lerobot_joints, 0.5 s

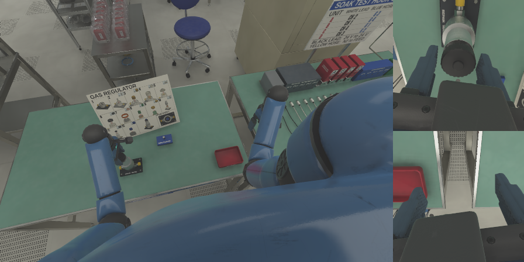R joints 43 11 100 0 -111 -43, 385 -496 177, 0 0 -100, 0 -100 0, 94. L joints -3 10 99 0 -108 75, 490 196 162, 0 0 -100, 95 -31 0, 54. Torso joints 828. Base. Camera 91 -25 916, 45 -19 -87, -39 -92 0
{"right_j1.pos": 42.6, "right_j2.pos": 10.7, "right_j3.pos": 100.0, "right_j4.pos": 0.0, "right_j5.pos": -110.7, "right_j6.pos": -42.6, "right_grip.pos": 100, "left_j1.pos": -2.7, "left_j2.pos": 9.6, "left_j3.pos": 98.7, "left_j4.pos": -0.1, "left_j5.pos": -108.2, "left_j6.pos": 74.9, "left_grip.pos": 58, "t1.pos": 827.9, "forward.pos": 0.0, "left.pos": 0.0, "turn_left.pos": 0.0}

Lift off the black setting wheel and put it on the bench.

{"right_j1.pos": 42.5, "right_j2.pos": 10.8, "right_j3.pos": 100.0, "right_j4.pos": 0.0, "right_j5.pos": -110.7, "right_j6.pos": -42.5, "right_grip.pos": 100, "left_j1.pos": -2.8, "left_j2.pos": 9.6, "left_j3.pos": 98.7, "left_j4.pos": -0.2, "left_j5.pos": -108.2, "left_j6.pos": 11.7, "left_grip.pos": 58, "t1.pos": 827.9, "forward.pos": 0.0, "left.pos": 0.0, "turn_left.pos": 0.0}
